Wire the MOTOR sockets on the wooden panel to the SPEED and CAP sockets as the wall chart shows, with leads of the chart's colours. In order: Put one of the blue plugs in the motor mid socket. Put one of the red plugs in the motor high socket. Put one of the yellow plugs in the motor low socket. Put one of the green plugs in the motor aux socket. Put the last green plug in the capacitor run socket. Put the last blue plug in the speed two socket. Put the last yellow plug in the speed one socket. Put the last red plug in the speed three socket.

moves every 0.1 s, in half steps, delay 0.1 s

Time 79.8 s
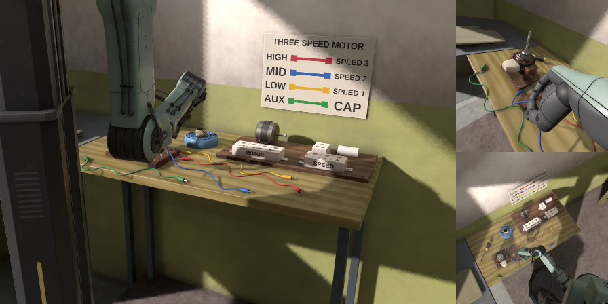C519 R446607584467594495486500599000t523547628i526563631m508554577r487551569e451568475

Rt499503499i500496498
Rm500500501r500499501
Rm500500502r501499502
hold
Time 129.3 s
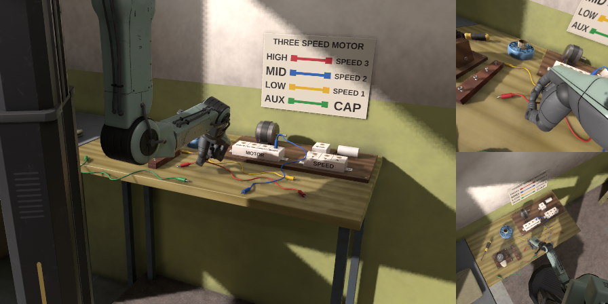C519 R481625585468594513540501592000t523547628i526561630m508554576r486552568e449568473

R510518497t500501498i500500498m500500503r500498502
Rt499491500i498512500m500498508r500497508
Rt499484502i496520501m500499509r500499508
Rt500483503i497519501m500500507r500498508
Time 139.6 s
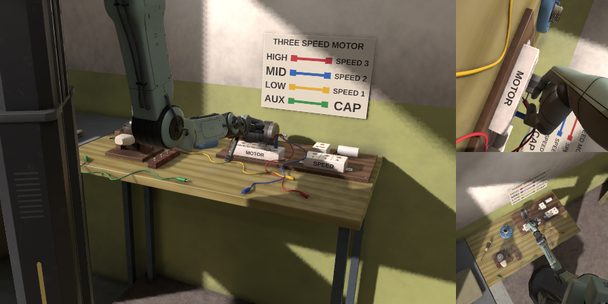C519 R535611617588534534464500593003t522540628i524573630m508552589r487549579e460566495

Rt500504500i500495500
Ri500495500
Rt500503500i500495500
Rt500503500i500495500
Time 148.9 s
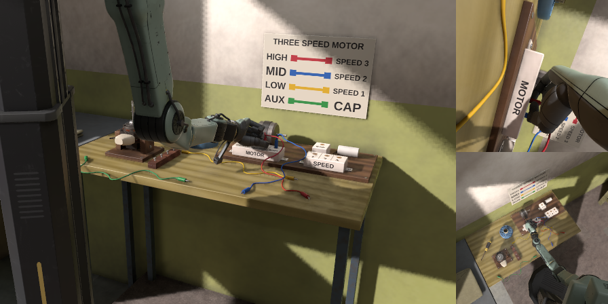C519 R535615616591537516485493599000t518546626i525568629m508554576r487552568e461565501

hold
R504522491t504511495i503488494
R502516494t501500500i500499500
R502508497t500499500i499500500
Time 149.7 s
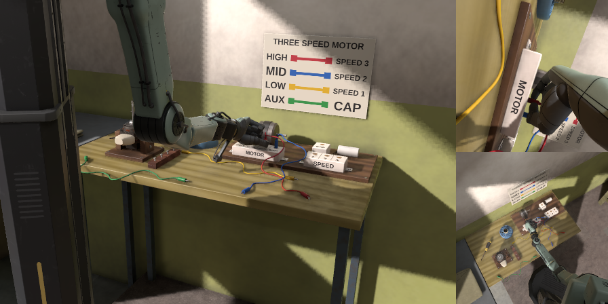C519 R535614615591538515486495599000t519543627i524570630m508554576r487552568e460565499

R478460497501504516500t502492501i499508500m500499506r500498505
R462470498502506526500t503494502i499507501m500500507r500497508
R450480502504508532500t503499502i500501501m500500507r500497508
R442494506504510537500i500498501m500500507r500499506
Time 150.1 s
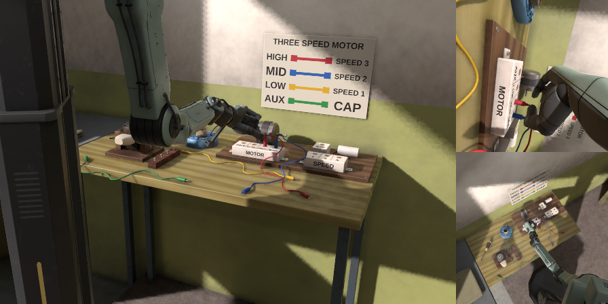C519 R528606615585551512491491599010t521536628i524577630m508553582r487549574e458566497

R438504508504510537500t501501500m500499506
R438508508504510537500r500500502
R440510509504510537500m500500502
R440508509504510537500
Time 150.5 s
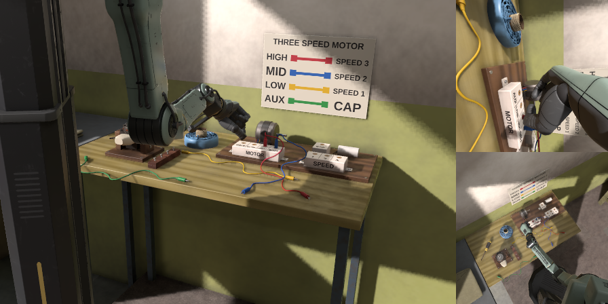C519 R514608616569572509501487599007t522538628i524575631m508552589r487549579e457566497

R440510509504510537500r500500501
R440510509505510538500
R441510507505510538500
R441510507504510537500
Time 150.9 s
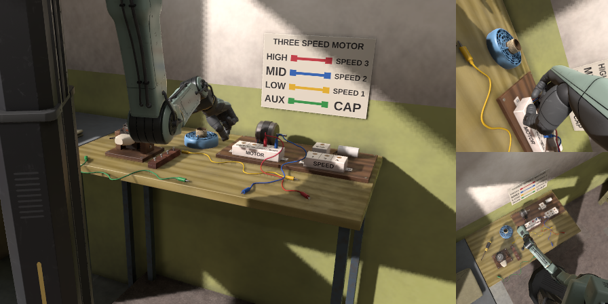C519 R500611618547588507513485598007t522538628i524575631m508553589r487549580e456565499

R440510509504510537500
R441512507504510537500
R441512507504510537500
R441512507505510538500
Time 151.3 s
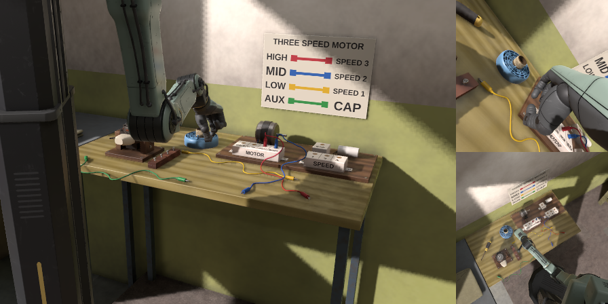C519 R485614620521597507524488596007t522538628i524575631m508553589r487549580e456565501

R441512507505510538500
R442514506504510537500
R442516506504510537500
R449522506504510537500
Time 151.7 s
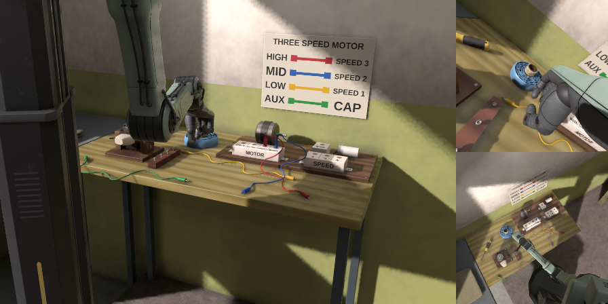C519 R471617622494599510535493593007t522538628i524575631m508553589r487549580e455565501

R459526506505508535500
R479530502504506530500
R493530500502506521500
R500518500502504511500
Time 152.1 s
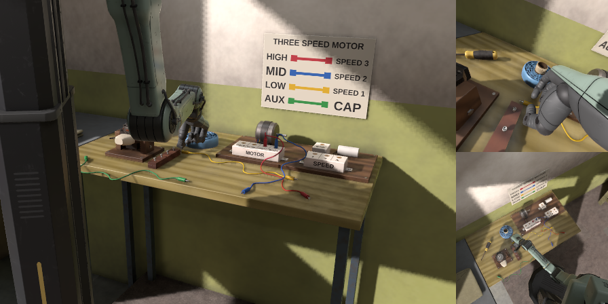C519 R463623623472595513541500591007t522538628i524575631m508553589r487549580e456565501

hold
hold
hold
R503510507500498500500
R505522513500496500500
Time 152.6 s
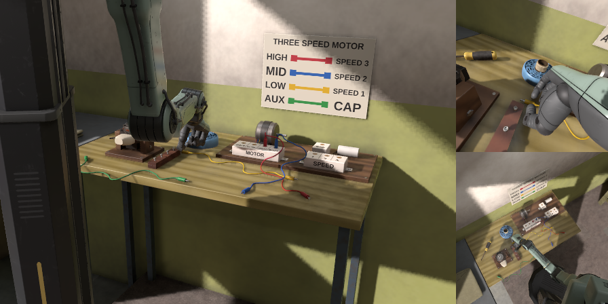C519 R463624623469594514542500591007t522538628i524575631m508553589r487549580e456565501

R506524512
R504520505t500501500i500498500
R502518501t500504500i501495500
R500514500
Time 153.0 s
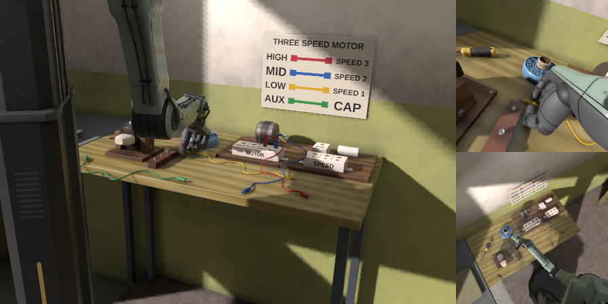C519 R464629625469594513541501591007t522538628i524575631m508553589r487549580e457564504

R500510500t500503500i501495500
Rt500502500i500495500
Ri500495500
Rt500498500i500500499
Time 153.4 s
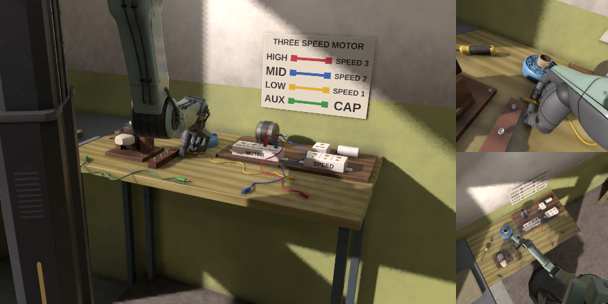C519 R464630626469594514541500591000t523541628i525569631m508553589r487549580e457564505

Rt500501499i500498498m500500499r500500499
Rt500504498i501496497m500500496r500500496
Rt500505498i501495498
Rm500500496r500500496
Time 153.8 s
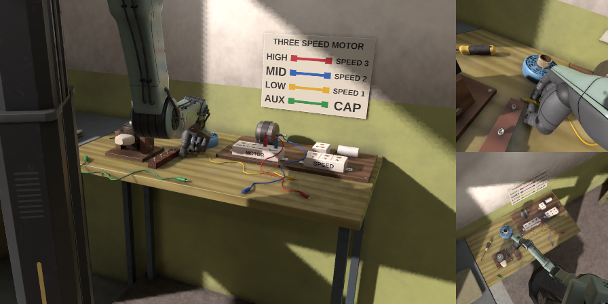C519 R464631626469594514541500591000t523541627i525567630m508553588r487549578e457564505

R498500499t500506498i501495498m500500496r500500497
R498488499500498497500m500500496r500500497
R500472500500496493500t500505499m500500496r500500497
R503460500503494482500t500503499i500497499m500500496r500501497
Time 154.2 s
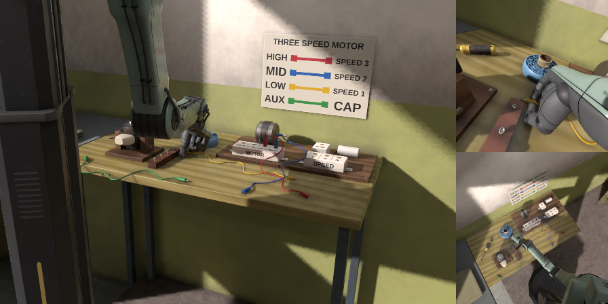C519 R464630625469594513540500592000t522542627i525567630m508553582r487549574e457564505

R508456499502490472500t500502500i500498500r500501497
R524464497500488466500m500501498
R541474497500488466500t501503499i501497499r500501498
R549480496500488466500t501503499m500500499
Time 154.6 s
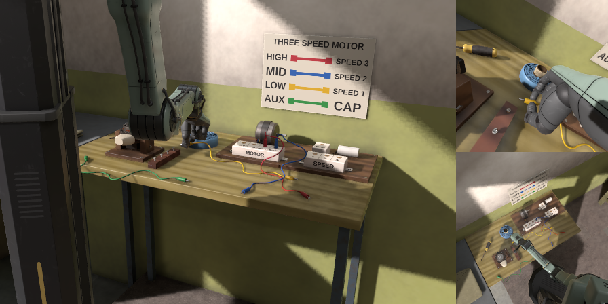C519 R467621625487598513533492594000t522542628i525567631m508553578r487550570e456565503

R552480495501488464500i500496499
R552480495501488464500t500504499
R552482495501488464500m500500501r500500501
R552482495502488462500
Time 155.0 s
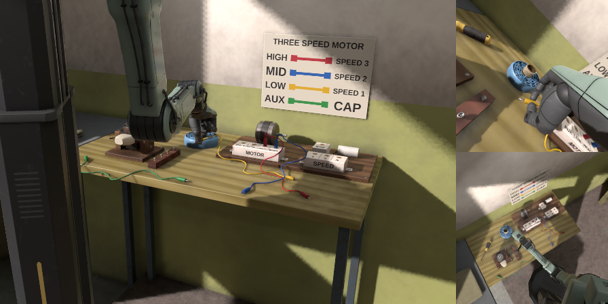C519 R479617624512598513521484596000t522542629i525567631m508553578r487551569e456565501

R551484494501488464500
R551484494501488464500t501504498i501496498
R552484495501488464500
R552484495501488464500
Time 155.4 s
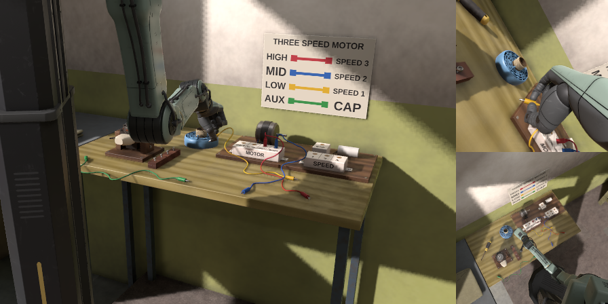C519 R492613623537591516507480598000t522542629i525567631m508553578r487551570e456566499

R552484495502488462500
R552484492502488462500
R552486492501488464500m500500499r500500499
R553486494501488464500
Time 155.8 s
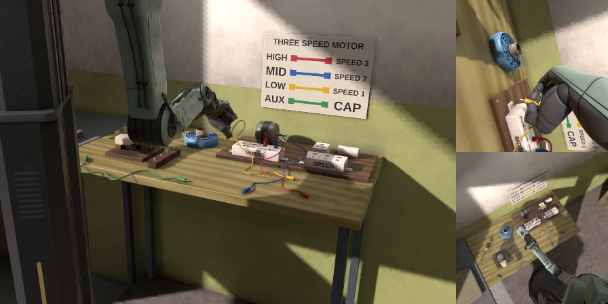C519 R505609622559578522492479597000t522542629i525567631m508553579r487551570e456566496

R553486494501488464500
R553486494501488464500m500500501r500500501
R552488495501488464500
R543502494501488464500
